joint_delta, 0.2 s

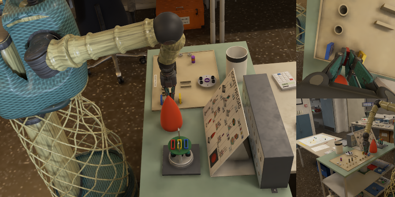R joints 106 17 37 116 -96 -41 14, 577 -46 59, 0 0 -100, 98 -17 0, 9. Torso joints 797. Base. Camera 419 -1478 1349, 2 74 -67, 98 -14 -13

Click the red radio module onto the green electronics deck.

R531514514520534483478491 T498 B500500500
